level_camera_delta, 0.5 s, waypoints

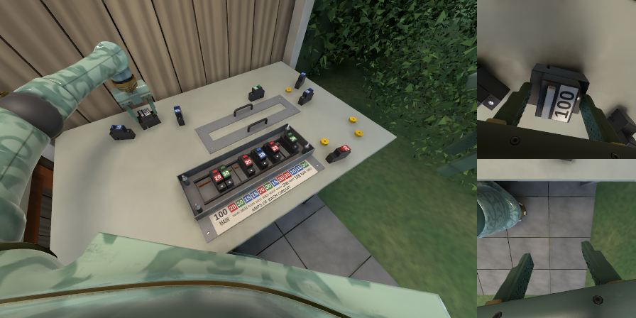R 445 277 184, 0 100 1, 72 0 70, 66. L -382 441 513, 0 100 -1, 79 1 61, 66. Base. Head 9 56. Camera 490, 0 83 55, 100 0 0

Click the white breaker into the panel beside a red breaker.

R500500500 L500499501500500500465 B500500500 E499500
